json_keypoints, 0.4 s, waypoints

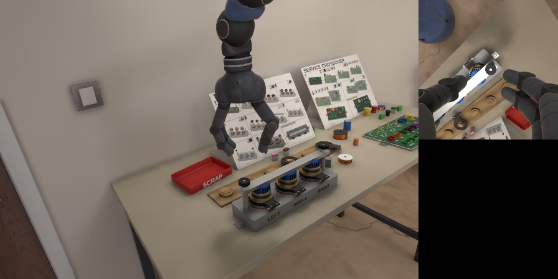R 707 157 1097, 0 -1 -100, 83 55 0, 55, tips 0 -45 177, 15 32 178, -15 32 178. Base. Camera 296 594 1382, 71 -58 -40, -66 -74 -11
{"arm": {"points": [707.3, 157.4, 1216.9, 675.9, 136.1, 1097.0, 738.3, 177.4, 1096.7], "thumb": [0.0, -45.2, 176.7], "index": [15.2, 32.1, 178.1], "middle": [-15.2, 32.1, 178.1]}, "base": [0.0, 0.0, 0.000]}

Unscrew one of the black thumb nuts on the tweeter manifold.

{"arm": {"points": [706.2, 157.4, 1217.2, 686.1, 143.9, 1097.2, 726.2, 170.7, 1097.1], "thumb": [0.0, -23.0, 172.8], "index": [15.2, 17.4, 175.1], "middle": [-15.2, 17.4, 175.1]}}
